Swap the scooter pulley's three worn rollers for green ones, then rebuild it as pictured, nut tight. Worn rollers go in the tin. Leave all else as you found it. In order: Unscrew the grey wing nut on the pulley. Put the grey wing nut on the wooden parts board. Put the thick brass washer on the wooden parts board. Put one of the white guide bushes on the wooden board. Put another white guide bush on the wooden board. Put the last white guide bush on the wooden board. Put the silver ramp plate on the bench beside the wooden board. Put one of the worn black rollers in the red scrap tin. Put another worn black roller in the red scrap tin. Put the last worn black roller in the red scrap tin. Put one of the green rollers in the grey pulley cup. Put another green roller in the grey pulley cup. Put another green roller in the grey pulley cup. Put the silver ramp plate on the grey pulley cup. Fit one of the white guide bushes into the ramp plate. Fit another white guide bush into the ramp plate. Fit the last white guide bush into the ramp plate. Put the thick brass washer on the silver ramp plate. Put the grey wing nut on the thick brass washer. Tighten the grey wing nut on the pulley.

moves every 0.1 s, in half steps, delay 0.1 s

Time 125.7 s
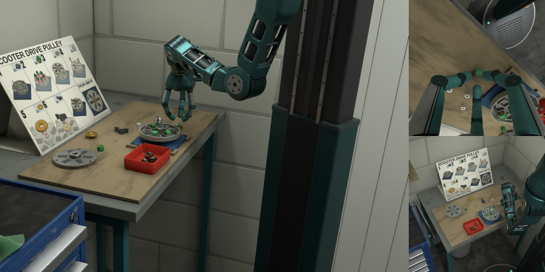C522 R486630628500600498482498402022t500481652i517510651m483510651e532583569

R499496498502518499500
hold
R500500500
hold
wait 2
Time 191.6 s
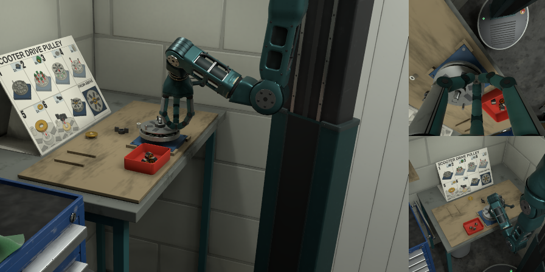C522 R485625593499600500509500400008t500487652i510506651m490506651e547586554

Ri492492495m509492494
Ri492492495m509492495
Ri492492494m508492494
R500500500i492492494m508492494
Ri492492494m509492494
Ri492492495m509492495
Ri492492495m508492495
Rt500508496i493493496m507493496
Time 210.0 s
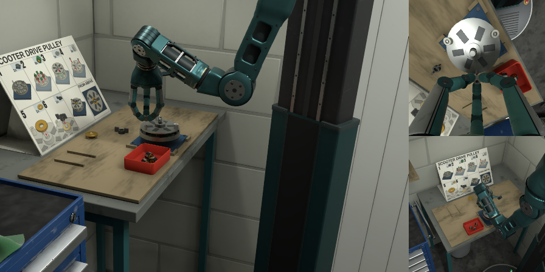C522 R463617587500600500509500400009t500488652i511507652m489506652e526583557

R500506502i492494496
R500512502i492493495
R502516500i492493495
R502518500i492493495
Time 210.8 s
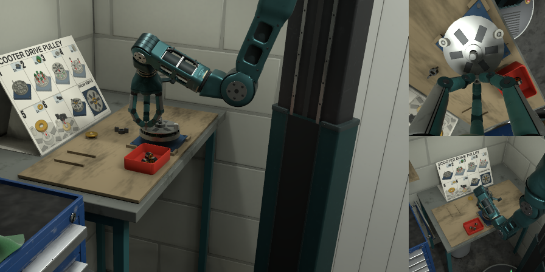C522 R463623588500600500509500400009t500488652i511507652m489506652e527583557

R500514500i492493495
R500508500i492493495
Rt501507497i492493495
Rt501508496i491492494m511494494
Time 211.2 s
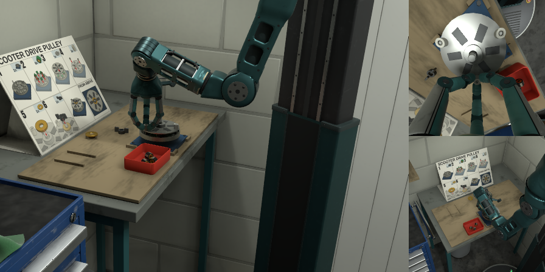C522 R463625588500600500509500400008t500488652i511507652m489506652e528583557

Rt501509495i489491493m512493493
Rt501510495i489491493m513493492
Ri489491493
Rt500507497i491493495m510495495
Rt500502499i497498499m503498499
Rt500499500i501500500m499500500
Rt500499500i501501500m499501500
Rt500498500i502501500m498501500
Rt500498500i502501500m498501500
Rt500494500i505503500m494503500
Rt500492500i507504500
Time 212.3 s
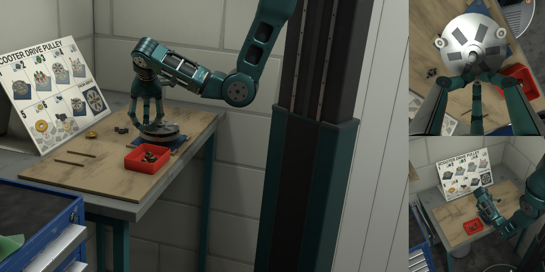C522 R463625588500600500509500400013t500486652i513508652m487508652e528583557

Rt500491500i507504500
Rt500493501i504502501
Ri501500501
Rt500499500i499500500m501499499
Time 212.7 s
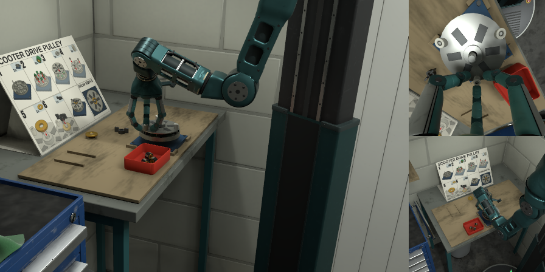C522 R463625588500600500509500400028t500477652i520511652m482510652e528583557

Rt500504499i495497498m506496497
Rt500509497i490494495m511494495
Rt500510496i488493494m512493494
R500496500t500507497i492495496m508496496
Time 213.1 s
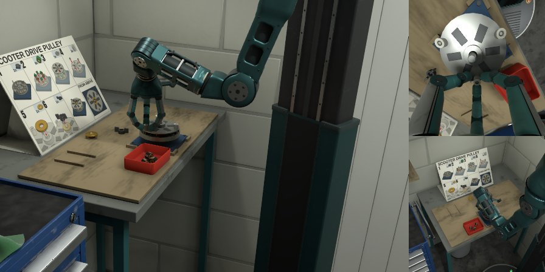C522 R463625588500600500509500400014t500482650i513508649m488507649e528583557

R502482500t500495503i507504504m491505504
R500466502500496500500t500489504i512507505m487508504
R493468504500480500500t500484504i519511505m480511504
R482482506500462500500t500486501i513508501m486508501
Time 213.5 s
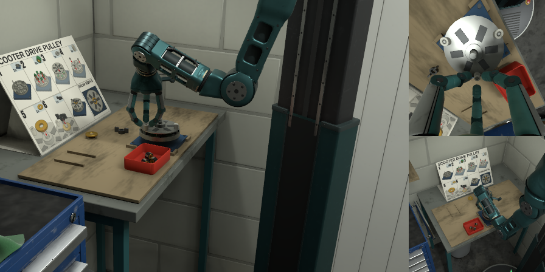C522 R463620588500600500512500401028t500478652i519511652m480511652e527583557

R463492509500448500500t500492500i507504499m493504499
R443500514500440500500m499501499
R422510522500438500500
R406516528500440502500
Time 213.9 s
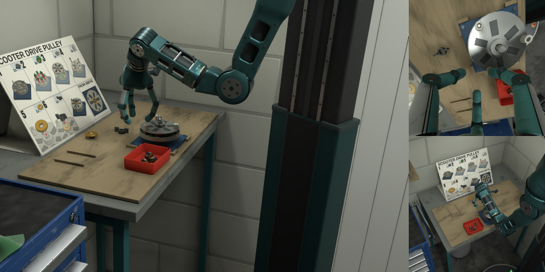C522 R454619590501600500550500413050t500467652i529517652m471517652e524582559

R395522531500452502500
R393528531500468502500
R398532528501488502500
R411532525501508502500
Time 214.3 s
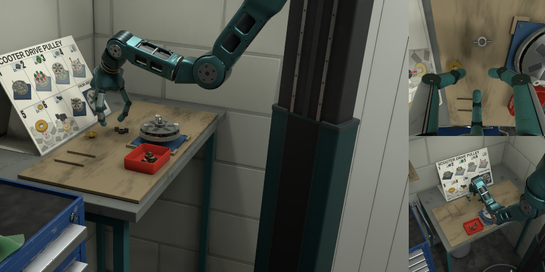C522 R431625597501600500574499433050t500467652i529517652m471517652e509575565

R440524516501522502500
R469516507501528504500
R489508501501520504500
R498502500
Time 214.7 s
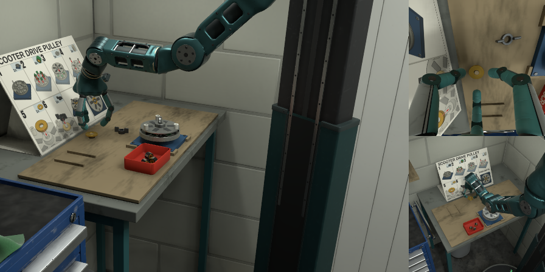C522 R420630600500600500563500422050t500467652i529517652m471517652e495564568

hold
R500500500500500500500
hold
hold
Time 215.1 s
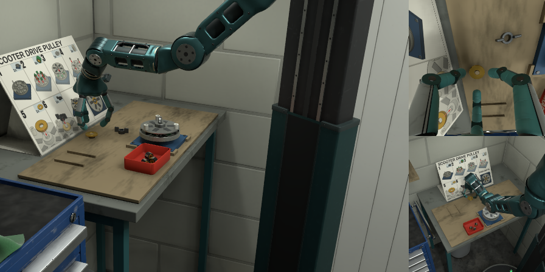C522 R420630600499600500562501421050t500467652i529517652m471517652e494564568

hold
hold
R500514498
R500530498
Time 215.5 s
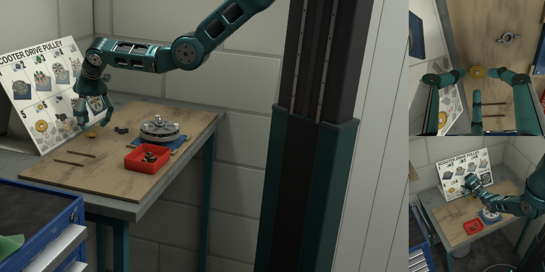C522 R420630600499600500562501421050t500467652i529517652m471517652e494564568

R498534500
R498530501
R500522500
R502516500500500500500
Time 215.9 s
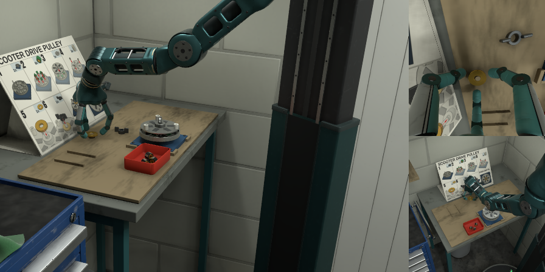C522 R420637600500600500562500421050t500467652i529517652m471517652e493562568

hold
R500502500
hold
Rt500503500i498499500m502499500
Rt500508500i493496500m507496500
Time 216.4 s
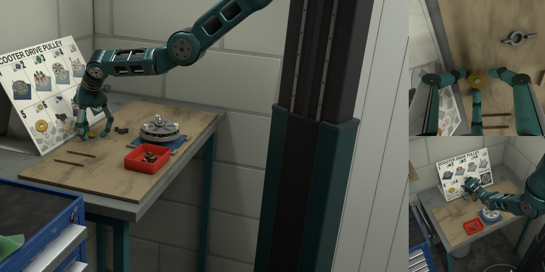C522 R420638600500600500562500421050t500467652i529517652m471517652e492561569

Rt500511500i490494500m510494500
Rt500502499i497498499m503498499
Rt500505498i493496497m508496497
Rt500507497i490494496m510495496
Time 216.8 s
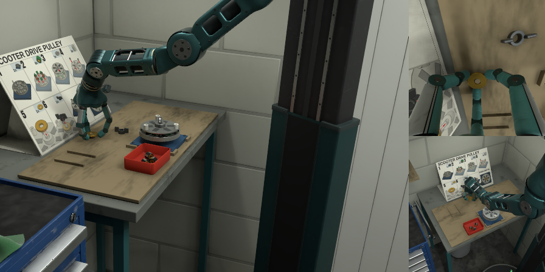C522 R420638600500600500562500421035t500475652i523513652m477513652e492561569

Rm509495496
hold
Ri491495496m509495496
hold
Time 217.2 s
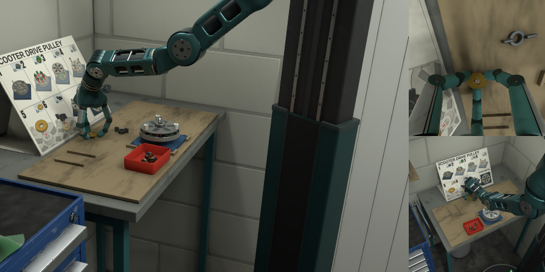C522 R420638600500600500562500421032t500477651i522512652m479512651e492561569

hold
R500492500
R502484499
R517472498
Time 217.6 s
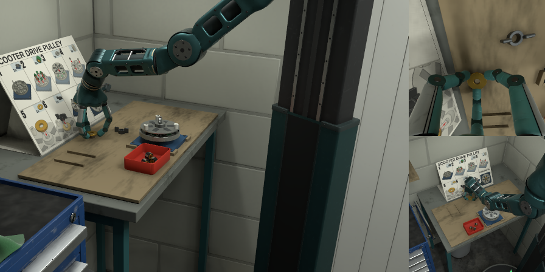C522 R420637600500600500562500421032t500477652i521512652m479512651e492562569

R538464497
R563456497t500507497i491495496
R582452494t500508497i489494495m512493495
R597452494t500510496i487493494m513493494
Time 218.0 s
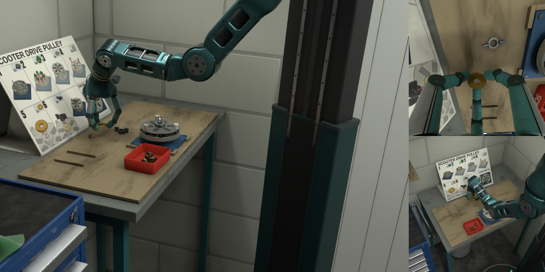C522 R430629599499600500562501421031t500477651i521512652m479512651e502570566

R607454494
R611456493
R609460493
R605468494
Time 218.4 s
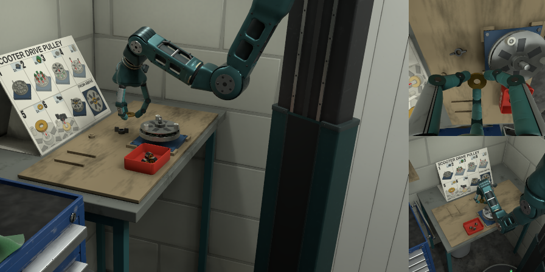C522 R452619598499600501562501422031t500477651i521512651m479512651e521581563

R598476494
R576488494
R550502496
R525506498t500508497i489494495m512493495
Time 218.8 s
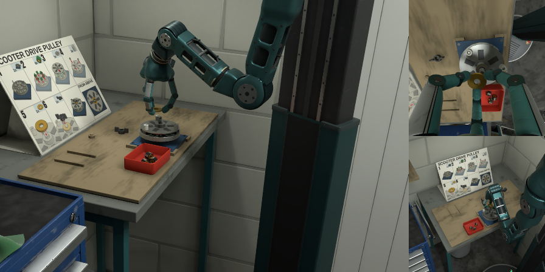C522 R471614596499600500562501422031t500477651i521512651m479512651e536585558

Rt500505498i492496497m509495497
R500502502i492496497
Ri492496497m509495496
R500500500i491496497
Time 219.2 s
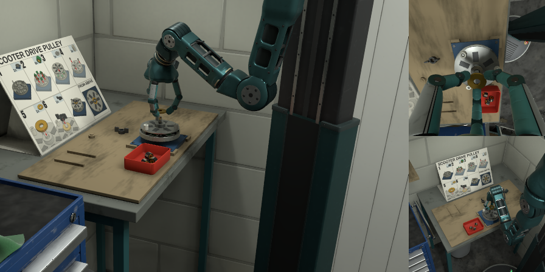C522 R473615596500600500562500421032t500477651i521512651m479512652e539585557

Ri491496497
Ri491496496
Ri491496496
Ri491496496
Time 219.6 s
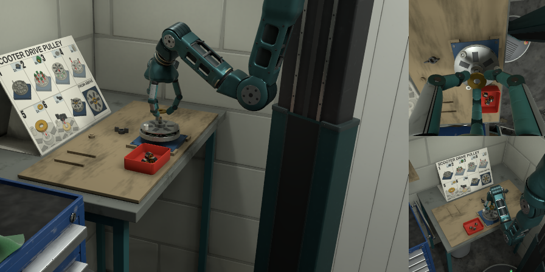C522 R473615596500600500562500421032t500477651i521512652m479512652e539585558

Ri491497496
Ri491497497
R500502502i491497497
R500504502i491497497
R500510502i491497496
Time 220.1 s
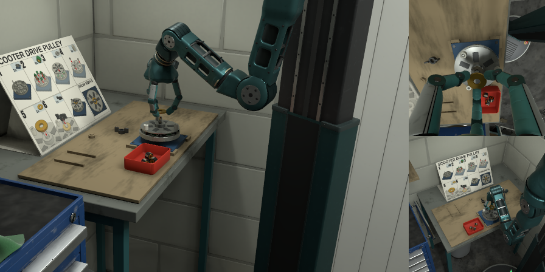C522 R473616597500600500562500421032t500477651i521512652m479512652e539585558

R500516500i491497496
R500520500i491497496
R502520500i491497497
R502518500i491497497
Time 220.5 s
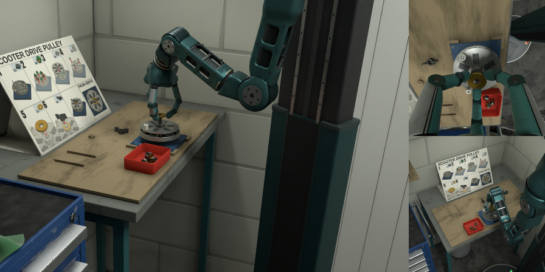C522 R473619597500600500562500421032t500477651i521512651m479512652e540585557

R500518498i491497497
R500520500i491497497
R500518500i491497497
R500512500i491497497
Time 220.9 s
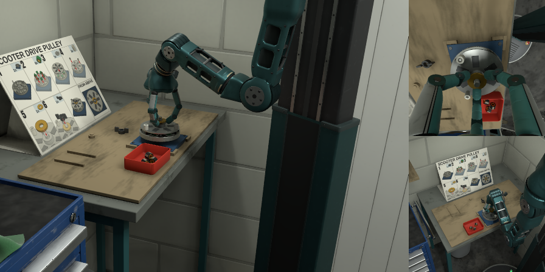C522 R473623597500600500562500421032t500477651i521512651m479512652e541586557

Ri491497497
Ri491497497
Ri491497497
Rt500505498i492497497m508496497
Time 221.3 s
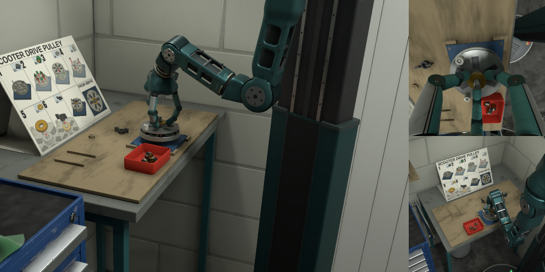C522 R473624597500600500562500421032t500477651i521512651m479512651e541586556

Rt500502499i497499499m503498499
Rt500499500i501500500m499500500
Rt500499500
Rt500498500i501501500m499501500
Rt500498500i502501500m498501500
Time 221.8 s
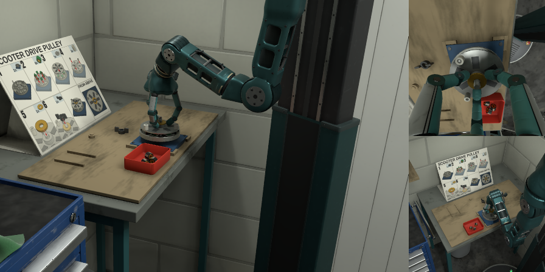C522 R473624597500600500562500421036t500475652i523513652m477513652e541586556

Rt500495500i504502500m496502500
Rt500495500i504502500m496502500
Rt500495501
Ri502501501m498501501
hold
Rm499501500
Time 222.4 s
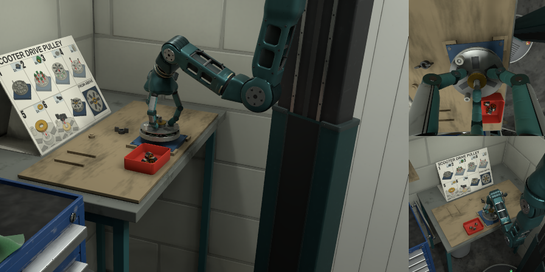C522 R473624597500600500562500421047t500468652i528516653m472516652e541586556

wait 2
R500476500
R498454501500502500500t500503500i497498500m502499500
R486452507500510500500t500505500i496498500m504498500
R469466515500520500500t500504500
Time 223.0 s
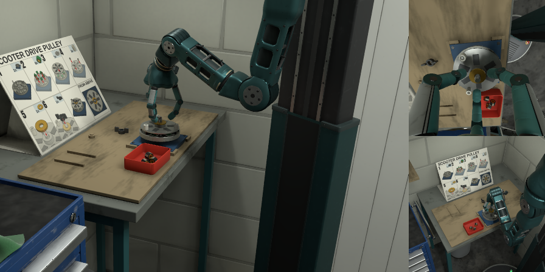C522 R472618597499600500561501421045t500470652i527515653m473516652e540586557

R444490525498536500500i496498499
R423514534499550498500t500506498i492495497m507496498
R414532540500558498500t500501500i499500500m501500500
R414542540502558500500t500499501i502501501
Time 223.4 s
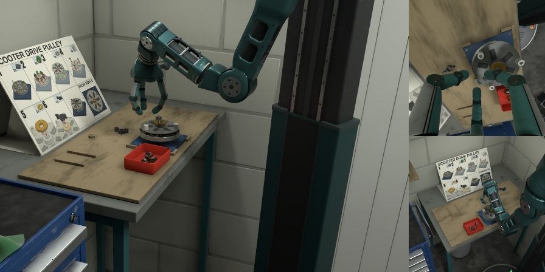C522 R459618603500600499534499406032t500475652i520512651m478513651e526582562

R423548536502554500500t500497501
R434546531502546500500
R453538523501532502500
R472526513501518502500
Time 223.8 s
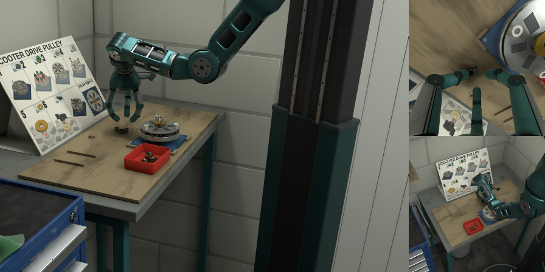C522 R443628610501600500497500400037t500473653i523513653m477513652e506572569

R488514505501508502500
hold
R500500498500500500500
hold
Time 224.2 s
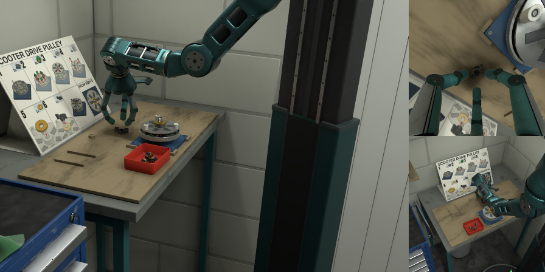C522 R441630612500600500492500400038t500473653i523514653m477513652e501569571

R500500500
hold
hold
hold
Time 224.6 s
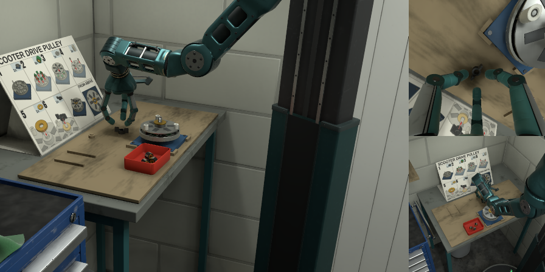C522 R441630612500600500492500400038t500473653i523514653m477513652e501568571

R501506502500510500500
R503514503500518500500
R501526502500512500500
R500536500
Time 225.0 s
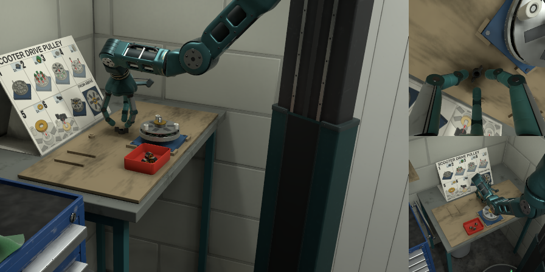C522 R441632612500600500484500401038t500473653i523514653m477513652e500567571

R500534500
R500524500
R500514500
hold
